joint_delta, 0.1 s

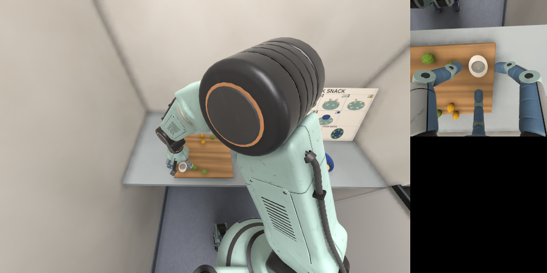R joints -45 29 112 -7 35 -7, 322 325 29, 1 0 -100, 54 84 1, 64, tips 0 -40 147, 34 20 147, -34 20 147. Torso joints 310. Base. Head 0 54. Camera 42 210 642, 58 0 -81, 0 -100 0

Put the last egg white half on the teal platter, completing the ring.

R504507503508488571499t500500500i500500500m500500500 B500500500 E499500
